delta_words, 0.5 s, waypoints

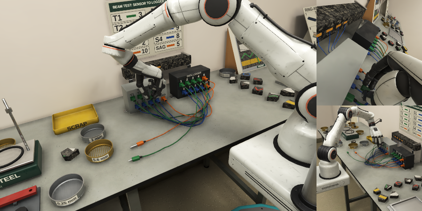R -74 442 894, -2 100 3, 91 1 41, 9, tips 21 53 175, 33 83 177, 9 83 177, -15 61 80, -31 59 72. Base. Camera 539, -4 49 87, 100 9 0

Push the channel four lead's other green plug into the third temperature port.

R left 8 down 2 away 15 ccw 2 tipright 1 close 9t501523491i498489496m499488495r500500500l501500500 B500500500
